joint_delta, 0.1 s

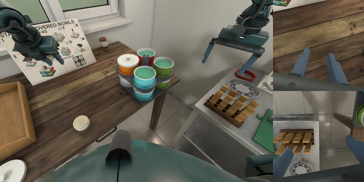R joints 97 69 -77 103 -82 109 -99, 419 -360 248, 0 0 -100, 70 71 0, 110. L joints 100 55 -90 98 -102 80 48, 559 291 219, 43 3 -90, 7 -100 0, 36. Torso joints 320. Base. Camera 108 -9 487, 67 -7 -74, -11 -99 0

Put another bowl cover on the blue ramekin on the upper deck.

R500500500501500500501500 L500500500500500500500500 B509467561
